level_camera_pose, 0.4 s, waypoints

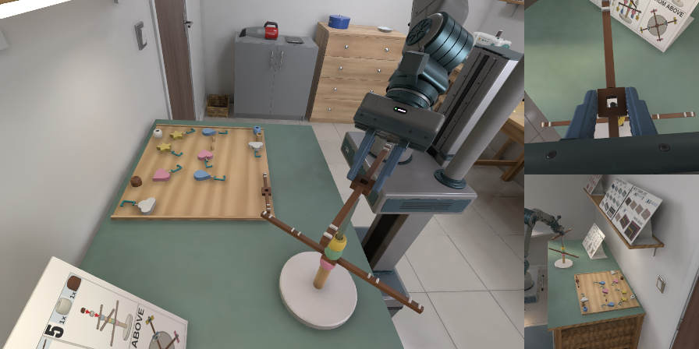R 180 248 303, -39 75 -54, -81 0 59, 29. Base. Camera 597, 5 64 77, 100 -8 0
R545562326461575446419500559029 B500500500

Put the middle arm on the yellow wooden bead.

R545564326460574446419499559001
